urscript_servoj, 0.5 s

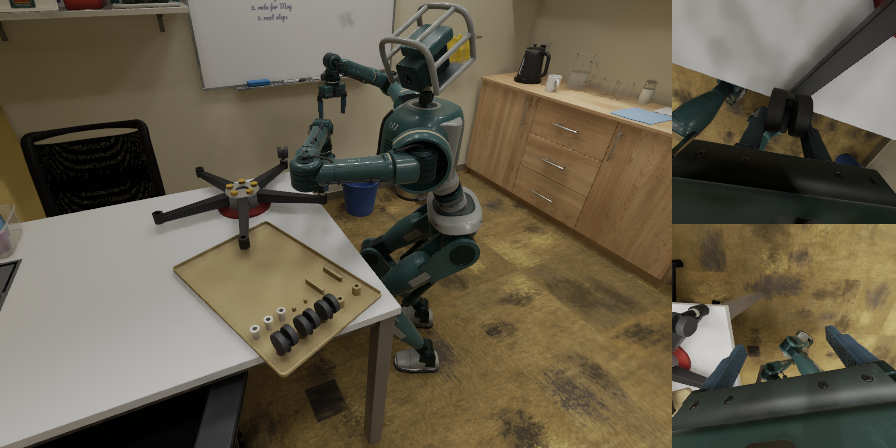R joints 112 79 -87 109 -78 111 -104, 367 -401 232, 1 0 -100, -70 -72 -1, 110. L joints 88 17 -87 111 88 -95 130, 358 5 98, 3 3 -100, 60 -80 -1, 43. Torso joints 241. Base. Camera 168 1187 733, 10 -82 -56, -99 -11 -1
servoj([1.9507, 1.3873, -1.5163, 1.8997, -1.3627, 1.9436, -1.8177]) # right
rq_move(0) # right
servoj([1.5434, 0.2920, -1.5099, 1.9312, 1.5382, -1.6613, 2.2773]) # left
rq_move(154) # left
set_torso([0.241])
set_base([0.000, 0.000, 0.0000])

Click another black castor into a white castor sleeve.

servoj([1.9505, 1.3853, -1.5166, 1.8975, -1.3629, 1.9438, -1.8178]) # right
servoj([1.5366, 0.3202, -1.5121, 1.9402, 1.5376, -1.6588, 2.2194]) # left
rq_move(177) # left
set_base([0.000, 0.000, 0.0002])
